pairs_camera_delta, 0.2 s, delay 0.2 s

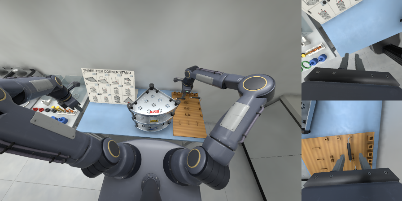R 257 -51 810, 0 55 83, 9 -83 55, 44. L -447 51 629, 0 55 84, 82 48 -31, 20. Base. Camera 785, 0 -55 -84

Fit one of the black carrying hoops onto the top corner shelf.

R: position x=+0 y=+2 z=+3 rotation rx=+0.4 ry=+0.0 rz=-0.4 | L: position x=+0 y=+0 z=+0 rotation rx=+0.0 ry=+0.1 rz=+0.1 | base forward=+0 left=+0 turn_left=+0.0
